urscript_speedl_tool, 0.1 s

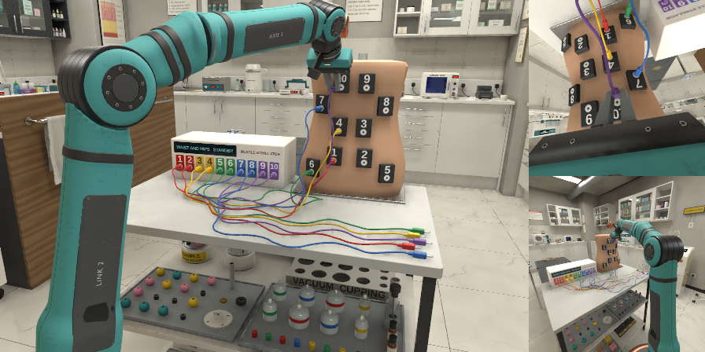R 196 64 1158, 26 71 66, -93 0 37, 12. Camera 411, 0 27 96, 100 0 0

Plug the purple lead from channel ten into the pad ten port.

speedl(in_tool([-0.024, -0.035, 0.005, 0.00, 0.00, 0.00]), a=5)
rq_move(255)
